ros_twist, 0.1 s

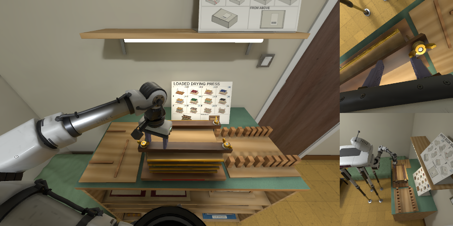R 556 52 211, 0 1 -100, 34 94 1, 60. Base. Head 0 39. Camera 257 0 612, 78 0 -63, 0 -100 0

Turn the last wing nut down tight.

twist: {linear: {x: -0.096, y: 0.087, z: -0.001}, angular: {x: -0.04, y: -0.01, z: 0.24}}
gripper: {position: 0.060}
cmd_vel: {linear: {x: 0.000, y: 0.000}, angular: {z: 0.00}}
head: {pan: 0.00, tilt: 0.00}
